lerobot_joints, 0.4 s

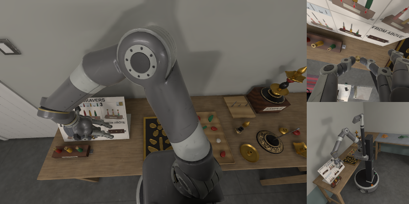R joints -30 31 42 108 -44 65 147, 288 444 184, 1 -7 -100, 18 -98 7, 11, tips 0 -19 176, 30 94 176, 0 15 178, -30 96 176. Torso joints 755. Base. Head -6 54. Camera 12 150 834, 58 -6 -81, -10 -100 0
{"j1.pos": -30.4, "j2.pos": 30.8, "j3.pos": 41.8, "j4.pos": 107.7, "j5.pos": -44.4, "j6.pos": 64.5, "j7.pos": 147.4, "grip.pos": 7, "thumb_x.pos": 0.0, "thumb_y.pos": -18.7, "thumb_z.pos": 176.1, "index_x.pos": 30.3, "index_y.pos": 94.3, "index_z.pos": 176.3, "middle_x.pos": 0.0, "middle_y.pos": 15.3, "middle_z.pos": 177.9, "ring_x.pos": -30.3, "ring_y.pos": 95.7, "ring_z.pos": 175.7, "t1.pos": 754.5, "forward.pos": 0.0, "left.pos": 0.0, "turn_left.pos": 0.0, "pan.pos": -5.7, "tilt.pos": 54.3}

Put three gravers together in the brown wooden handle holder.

{"j1.pos": -44.0, "j2.pos": 43.3, "j3.pos": 37.4, "j4.pos": 89.9, "j5.pos": -49.9, "j6.pos": 70.3, "j7.pos": 149.4, "grip.pos": 0, "thumb_x.pos": 0.0, "thumb_y.pos": -12.1, "thumb_z.pos": 173.9, "index_x.pos": 30.3, "index_y.pos": 94.3, "index_z.pos": 176.3, "middle_x.pos": 0.0, "middle_y.pos": 7.3, "middle_z.pos": 174.9, "ring_x.pos": -30.3, "ring_y.pos": 95.3, "ring_z.pos": 175.9, "t1.pos": 754.6, "forward.pos": 0.0, "left.pos": 0.0, "turn_left.pos": 0.0, "pan.pos": -5.8, "tilt.pos": 54.2}
